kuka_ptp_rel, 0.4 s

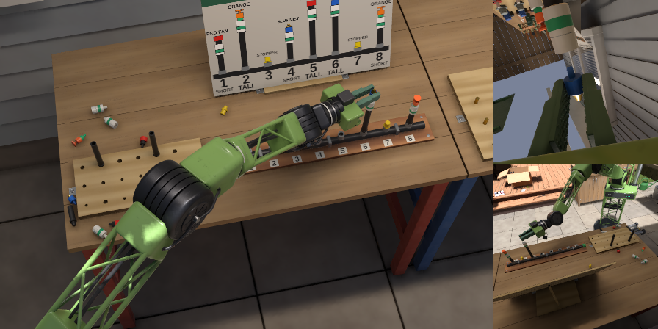R joints 18 63 59 35 -30 -29, 1253 -465 229, 81 -57 -12, 58 82 0, 16. Torso joints 641. Base. Camera 136 -607 1736, 45 21 -87, 40 -92 -1

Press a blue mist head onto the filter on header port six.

PTP_REL {A1 0.05, A2 0.47, A3 -0.01, A4 -0.52, A5 -0.35, A6 0.57}
GRIP(0.0)
